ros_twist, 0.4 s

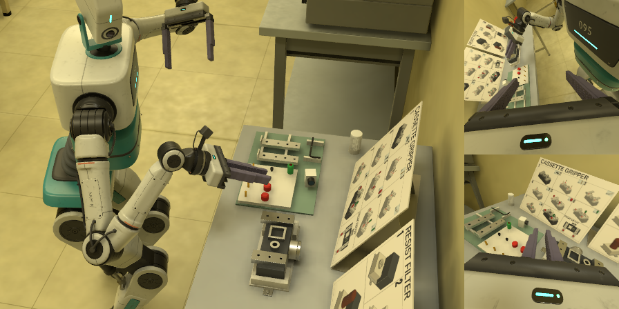R 491 -328 139, 90 12 -42, 17 -98 9, 20. L 303 60 261, 1 -77 -63, -92 25 -32, 128. Base. Camera 367 -1552 1269, 3 76 -65, 100 -5 -2

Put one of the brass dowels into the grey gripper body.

right_twist: {linear: {x: -0.033, y: 0.142, z: -0.064}, angular: {x: 0.05, y: 0.67, z: -0.22}}
right_gripper: {position: 0.020}
left_twist: {linear: {x: 0.000, y: 0.000, z: 0.000}, angular: {x: 0.00, y: 0.00, z: 0.00}}
left_gripper: {position: 0.128}
cmd_vel: {linear: {x: 0.000, y: 0.000}, angular: {z: 0.000}}
